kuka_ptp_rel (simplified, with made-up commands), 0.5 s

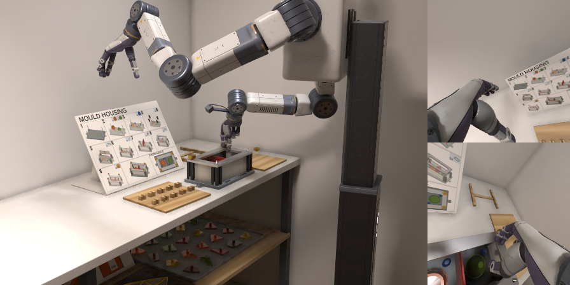R joints -2 22 -23 105 -17 -91 84, 434 -290 109, 0 0 -100, 51 -86 0, 41, tips 15 18 124, 25 75 125, 6 75 125, -10 40 66, -22 40 59. L joints 59 16 -39 87 27 -94 34, 670 101 428, 0 0 -100, -100 5 0, 96, tips 15 12 123, 21 -106 124, 4 -106 125, -13 -107 122, -28 -104 102. Torso joints 915. Base. Camera -283 1721 666, 35 -90 -25, -93 -36 0

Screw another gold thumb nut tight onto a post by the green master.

R: PTP_REL {A1 1.45, A2 -0.98, A3 -0.34, A4 -1.48, A5 -0.47, A6 -0.28, A7 -0.21}
R: GRIP(43.3)
R: SET_index({index_x -1.4, index_y 0.9, index_z -0.3})
L: PTP_REL {A1 0.05, A2 -0.05, A3 0.00, A4 -0.32, A5 0.02, A6 0.18, A7 -0.11}
